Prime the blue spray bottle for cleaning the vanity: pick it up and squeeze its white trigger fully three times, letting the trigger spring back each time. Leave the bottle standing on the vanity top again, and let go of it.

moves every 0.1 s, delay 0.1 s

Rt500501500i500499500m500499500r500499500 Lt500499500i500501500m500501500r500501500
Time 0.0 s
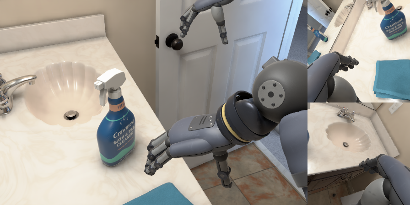C537 R535598450500600500408500540096t515488623i521606624m504606625r487607622l472604602e619572487 L516603335500600500592500460096t515512623i521394624m504394625r487393622l472396602e572595265

R498497498499500501500t500509501i500491501m500491500r500491500l500493504 L499500503503498501500t500491501i500509501m500509500r500509500l500507504
R495493496498501502500t500511501i500487501m500488500r500488500l500491505 L498500507506496502500t500494502i500503501m500502500r500507500l500505503
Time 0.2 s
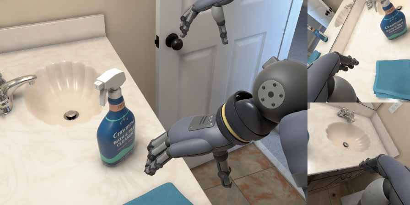C537 R534597449499600499408500540091t515493624i521599625m504601625r488601622l472601604e619572487 L516603336499600503593502462092t515507624i521400625m504399625r487399622l472399604e572596265

R491490493497501503500t500515501i500486501m500488500r500488500l501491504 L497500511510493503500t500476504i500512503m500509501r500508500l500506503
R487489491497501504500t500513500i500488500m500488500r500488500l501490504 L496500513513491503500t500496500i500504500m500505500
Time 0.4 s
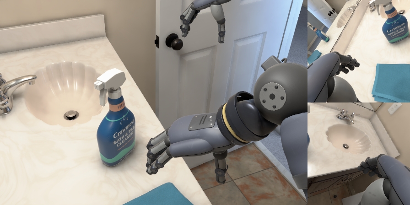C537 R532595447497600497409498541075t515502624i521591626m504593625r488593622l472594607e618572486 L515603339496599511594507468079t515497627i521404627m504401626r488402622l472402606e573597265

R485489489497501505500t500508500i500496500m500493500r500494500 L495501515515490504500t500501499m500504500r500503500
R484490488496501505500t500513500i500494500m500496500r500493500l500493502 L495501516515489504500t500507497m500502499
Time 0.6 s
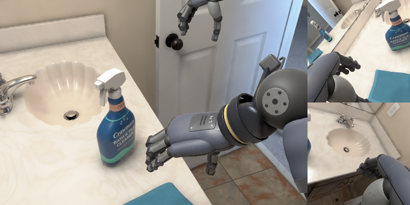C537 R529593446494600495409497541065t515507624i521587626m504588625r488589622l473590609e616571484 L514603342493598519596511474079t515498626i521406626m504404626r488404622l472403606e574600265

R484492488496501505500t500503500i500497500m500497500r500497500 L495501516515489504500t500493500i500503500m500504499
R484493488496502506500t500511500i500494500m500496500r500496500 L495501516515490504500t501474500i500512501m500508500
